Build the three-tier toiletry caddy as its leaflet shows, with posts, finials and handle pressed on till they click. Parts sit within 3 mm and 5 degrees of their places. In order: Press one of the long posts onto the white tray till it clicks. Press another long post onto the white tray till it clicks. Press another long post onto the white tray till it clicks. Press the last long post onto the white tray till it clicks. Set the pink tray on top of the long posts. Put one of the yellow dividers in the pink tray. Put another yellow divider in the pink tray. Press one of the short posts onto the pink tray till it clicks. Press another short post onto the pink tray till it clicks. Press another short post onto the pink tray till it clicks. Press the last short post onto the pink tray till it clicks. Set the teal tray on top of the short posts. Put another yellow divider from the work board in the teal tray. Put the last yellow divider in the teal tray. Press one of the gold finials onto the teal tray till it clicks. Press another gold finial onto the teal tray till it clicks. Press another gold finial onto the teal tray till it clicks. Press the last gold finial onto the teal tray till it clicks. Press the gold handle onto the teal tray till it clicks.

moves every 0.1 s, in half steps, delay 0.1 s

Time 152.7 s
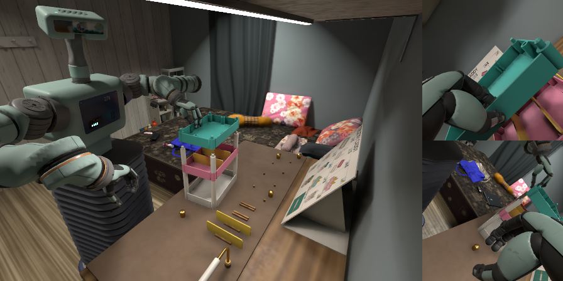C526 R444586348503600508529491595030t513518604i518561605m504561605e366545321 L481575432530594484417534544000t513465603i518456605m504456605e473551520

L498514501t507464474m500517489
hold
hold
L499496504
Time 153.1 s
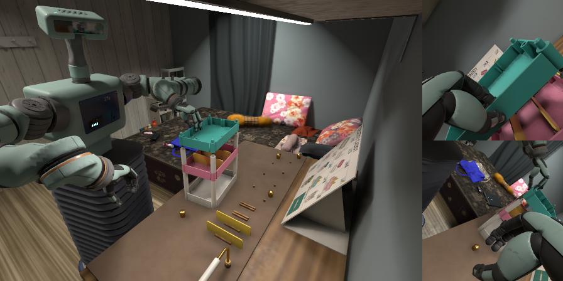C526 R444586348503600508529491595030t513518604i518561605m504561605e366545321 L481578432531594484417535544000t513465603i518456605m504456605e473554520

hold
hold
hold
L497496503
L497496505
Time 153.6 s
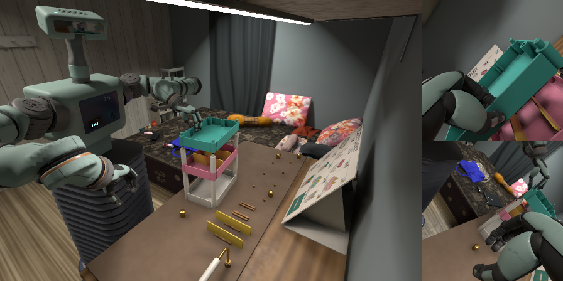C526 R444586348503600508529491595030t513518604i518561605m504561605e366545321 L481578432531594484417535544000t513465603i518456605m504456605e473554520

hold
hold
hold
L498498501500502498500
L498502501
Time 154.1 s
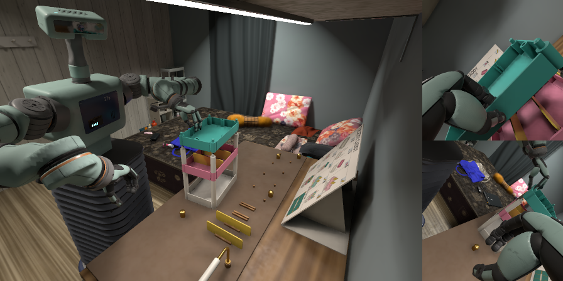C526 R444586348503600508529491595030t513518604i518561605m504561605e366545321 L481578432531594484417535544000t513465603i518456605m504456605e473554520

L498510501
L498516501
hold
L497500503
